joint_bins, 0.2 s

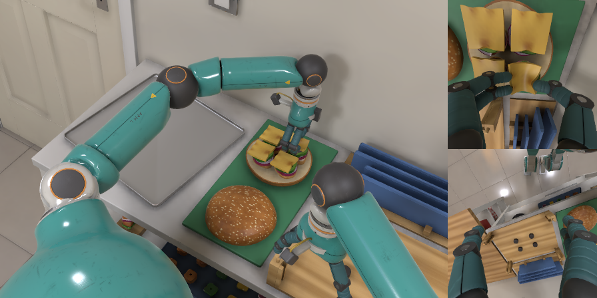R joints 156 83 -80 123 136 -102 -12, 323 -184 283, 0 0 -100, 0 100 0, 126, tips 0 -75 146, 12 74 147, -12 74 147. L joints 122 47 -84 54 -78 92 55, 660 169 84, -1 0 -100, 94 35 -1, 31, tips 0 25 130, 12 -24 131, -12 -23 131. Torso joints 369. Base. Camera -149 -472 1168, 44 50 -74, 78 -63 4

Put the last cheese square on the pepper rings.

128 128 128 128 128 128 128 255 128 128 128 128 128 128 128 128 128 126 126 127 128 126 125 128 57 128 128 128 128 128 128 128 128 128 128 128 128 128
